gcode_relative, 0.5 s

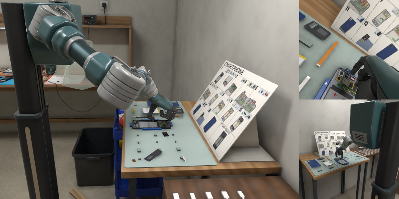R 446 -41 876, -5 8 -100, 100 2 -5, 37, tips 15 11 113, 15 84 115, 6 43 73, -10 41 63, -21 39 58. Base. Camera 308 -979 1306, 9 94 -33, 100 -8 2

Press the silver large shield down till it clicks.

G91 G1 X-17.4 Y0.8 Z0.5 A2.4 B4.1 C0.0 S38.4
M100 (ring) 0.0 0.0 2.2
M100 (little) -0.4 0.0 0.9
